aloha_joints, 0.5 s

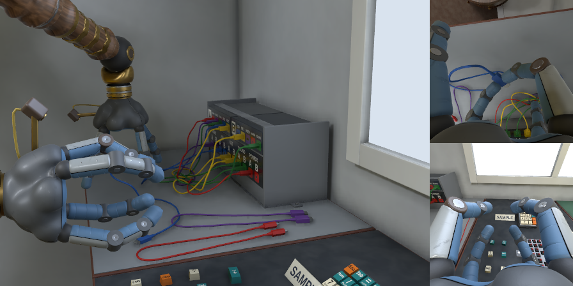R joints 89 78 -135 136 -59 -39 -111, 598 -237 1004, 92 39 -10, 21 -68 -70, 55, tips 0 -37 179, 37 0 178, 0 37 179, -37 0 179. L joints -64 94 115 138 -73 -70 -107, 448 228 892, 0 0 -100, -85 53 0, 10, tips 0 15 161, 120 0 175, 0 -14 161, -119 0 176. Torso joints 336. Base. Camera 727 -830 1209, -5 97 -23, 100 5 -3
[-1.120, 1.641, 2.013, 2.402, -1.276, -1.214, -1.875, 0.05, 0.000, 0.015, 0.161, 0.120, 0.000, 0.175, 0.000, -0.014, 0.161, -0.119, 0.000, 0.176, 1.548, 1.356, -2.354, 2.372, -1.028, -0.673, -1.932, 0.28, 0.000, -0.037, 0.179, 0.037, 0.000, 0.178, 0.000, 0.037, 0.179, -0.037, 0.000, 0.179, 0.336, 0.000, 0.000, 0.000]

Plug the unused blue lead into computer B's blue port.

[-1.158, 1.736, 1.836, 2.309, -1.518, -1.255, -1.695, 0.00, 0.000, 0.001, 0.150, 0.117, 0.000, 0.177, -0.001, 0.007, 0.145, -0.117, 0.000, 0.177, 1.423, 1.329, -2.456, 2.450, -1.088, -0.614, -2.012, 0.28, 0.000, -0.037, 0.179, 0.037, 0.000, 0.178, -0.001, 0.038, 0.179, -0.037, 0.000, 0.179, 0.338, 0.000, 0.000, 0.000]
